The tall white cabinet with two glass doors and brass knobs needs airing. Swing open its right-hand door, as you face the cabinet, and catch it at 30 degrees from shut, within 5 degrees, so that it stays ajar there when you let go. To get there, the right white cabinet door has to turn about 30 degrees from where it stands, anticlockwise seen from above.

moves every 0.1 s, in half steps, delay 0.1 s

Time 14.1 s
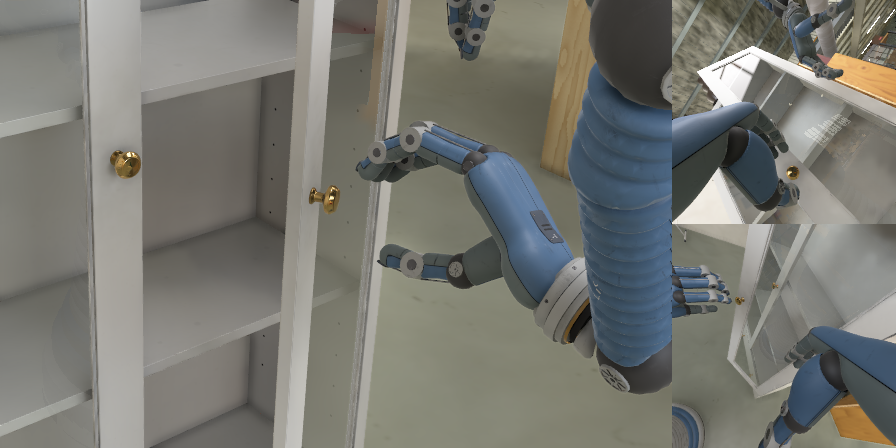C527 R576607606521598500402521501154t526483696i537667698m507668700r478668694e648445582 L529637529418534547511588454068t526473698i537379699m507378700r478377694e565550434

hold
hold
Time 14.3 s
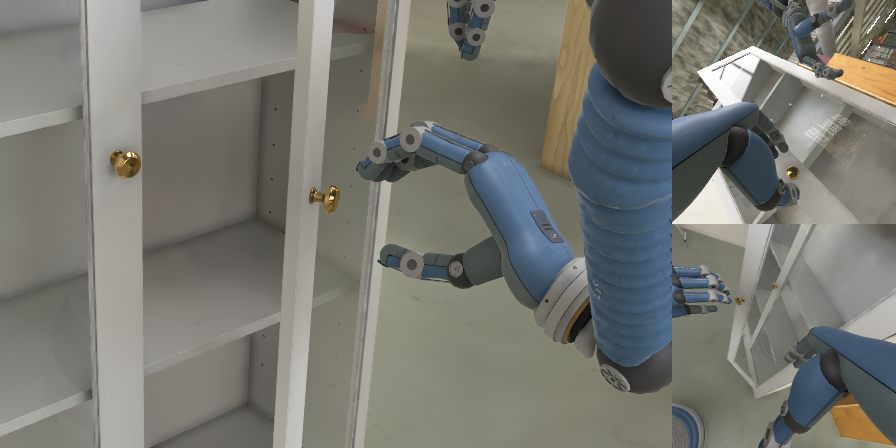C527 R576607606521598500402521501154t526483696i537667698m507668700r478668694e648445582 L529637529418534547511588454068t526473698i537379699m507378700r478377694e565550434

hold
hold
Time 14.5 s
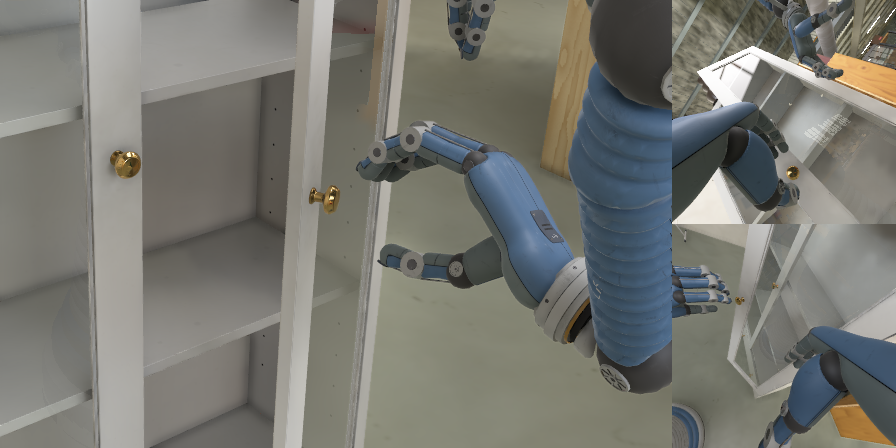C527 R576607606521598500402521501154t526483696i537667698m507668700r478668694e648445582 L529637529418534547511588454068t526473698i537379699m507378700r478377694e565550434

hold
hold
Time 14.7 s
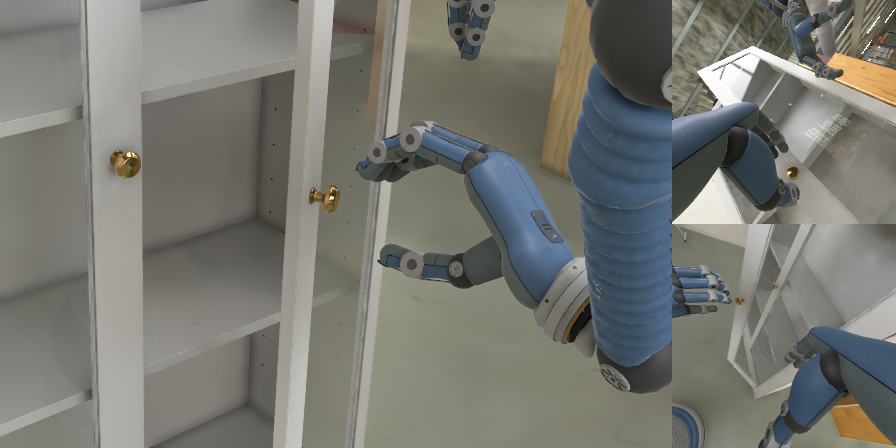C527 R576607606521598500402521501154t526483696i537667698m507668700r478668694e648445582 L529637529418534547511588454068t526473698i537379699m507378700r478377694e565550434

done
